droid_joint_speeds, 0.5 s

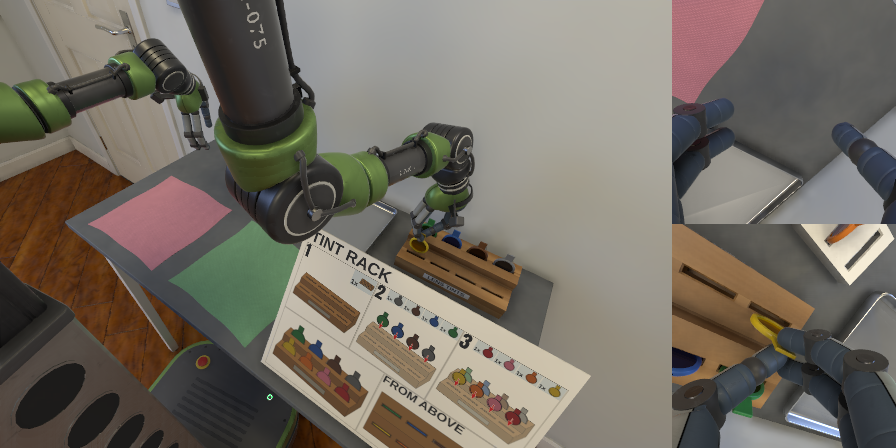R joints 26 3 81 -17 -61 -139, 452 -410 107, -9 19 -98, -48 85 21, 0, tips 0 -7 144, 12 4 146, -12 1 145. L joints -10 -13 103 -31 -50 -132, 474 197 168, 17 0 -99, 89 42 15, 69, tips 0 44 146, 12 -43 147, -12 -43 147. Torso joints 845. Base. Camera -113 -402 661, 65 23 -72, 40 -91 7

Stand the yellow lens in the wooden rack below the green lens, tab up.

[0.01, 0.02, -0.15, 0.00, 0.14, 0.02, 1.00, 0.000, 0.000, 0.000, 0.000, 0.000, 0.000, 0.000, 0.000, 0.000, 0.00, 0.00, 0.00, 0.00, 0.00, 0.00, 0.45, 0.000, 0.000, 0.000, 0.000, 0.000, 0.000, 0.000, 0.000, 0.000, 0.000, 0.000, 0.000, 0.000]
